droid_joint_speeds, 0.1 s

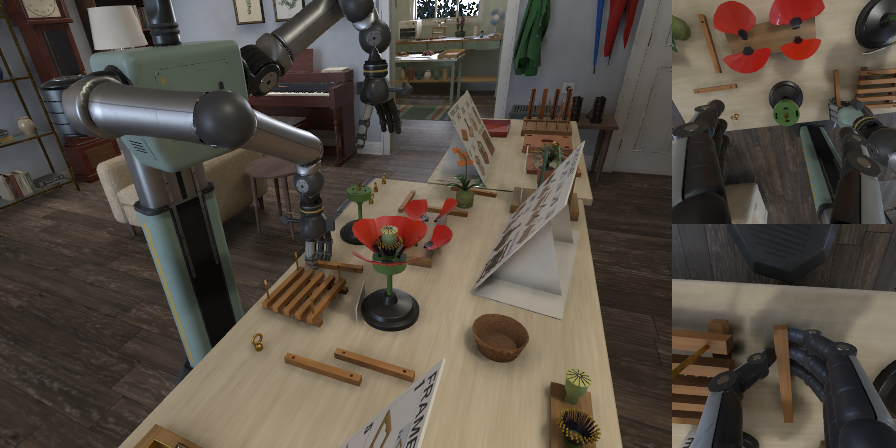R joints 89 -10 -118 96 -63 -4 87, 359 98 18, 0 -1 -100, -33 94 0, 12, tips 0 -17 145, 23 13 147, 0 12 147, -23 13 147. L joints 148 54 -134 125 -78 29 -120, 424 312 317, -1 0 -100, 0 -100 0, 126, tips 0 76 145, 23 -74 147, 0 -74 147, -23 -74 147. Torso joints 745. Base. Camera 970 -552 607, -56 68 -48, 79 60 -7

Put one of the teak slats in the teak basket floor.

[0.00, 0.00, 0.00, 0.00, 0.00, 0.00, 0.00, 1.00, 0.000, 0.016, -0.004, 0.000, -0.018, -0.001, 0.000, 0.000, 0.000, 0.000, -0.014, -0.002, 0.00, 0.00, 0.00, 0.00, 0.00, 0.00, 0.00, 0.00, 0.000, 0.000, 0.000, 0.000, 0.000, 0.000, 0.000, 0.000, 0.000, 0.000, 0.000, 0.000, 0.000, 0.000, 0.000, 0.00]
